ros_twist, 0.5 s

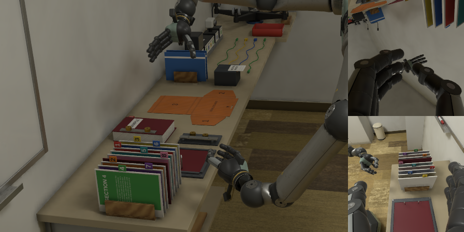R 689 79 410, 1 88 -48, 100 -1 -1, 126, tips 0 -75 145, 23 74 147, 0 74 147, -23 74 147. L 492 327 169, 59 -80 10, 73 59 34, 14, tips 0 19 145, 23 -12 147, 0 -12 147, -23 -12 147. Base. Camera 157 1902 956, 26 -89 -38, -96 -26 -6

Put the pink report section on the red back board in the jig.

right_twist: {linear: {x: -0.001, y: 0.000, z: 0.000}, angular: {x: 0.00, y: 0.00, z: 0.00}}
right_gripper: {position: 0.126}
right_thumb: {thumb_x: 0.000, thumb_y: 0.000, thumb_z: 0.000}
right_index: {index_x: 0.000, index_y: 0.000, index_z: 0.000}
right_middle: {middle_x: 0.000, middle_y: 0.000, middle_z: 0.000}
right_ring: {ring_x: 0.000, ring_y: 0.000, ring_z: 0.000}
left_twist: {linear: {x: 0.079, y: 0.056, z: -0.088}, angular: {x: -0.34, y: 0.40, z: 1.03}}
left_gripper: {position: 0.003}
left_thumb: {thumb_x: 0.000, thumb_y: -0.016, thumb_z: -0.002}
left_index: {index_x: 0.000, index_y: 0.002, index_z: -0.001}
left_middle: {middle_x: 0.000, middle_y: 0.002, middle_z: -0.001}
left_ring: {ring_x: 0.000, ring_y: 0.002, ring_z: -0.001}
cmd_vel: {linear: {x: 0.000, y: 0.000}, angular: {z: 0.000}}
